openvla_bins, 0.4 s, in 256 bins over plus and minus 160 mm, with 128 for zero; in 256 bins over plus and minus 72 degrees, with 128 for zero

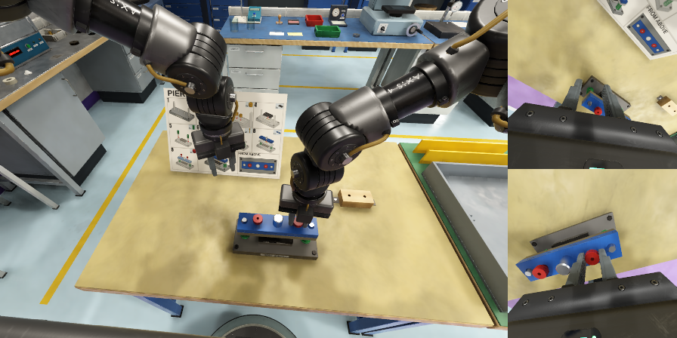R 114 134 546, 0 65 76, 99 13 -11, 25. L -81 -2 559, 0 66 75, 94 -26 23, 38. Base. Camera 630, 0 -66 -75

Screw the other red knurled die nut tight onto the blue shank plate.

128 128 128 128 178 187 0 128 128 128 128 128 128 88 128 128 128
